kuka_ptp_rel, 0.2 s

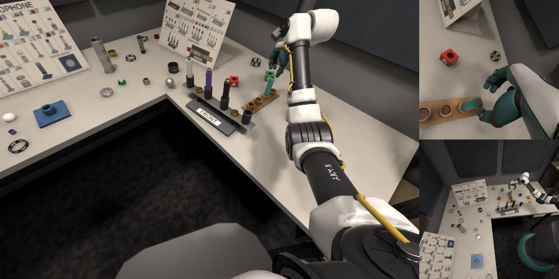R joints 58 31 74 23 -90 1, 629 -478 153, 0 0 -100, 98 -20 0, 38, tips 15 20 124, 24 73 125, 6 73 125, -10 40 66, -22 39 60. Torso joints 255. Base. Head -18 48. Camera 121 -29 542, 55 -20 -81, -31 -95 3

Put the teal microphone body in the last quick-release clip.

PTP_REL {A1 -2.51, A2 -0.02, A3 0.27, A4 0.13, A5 2.37, A6 0.29}
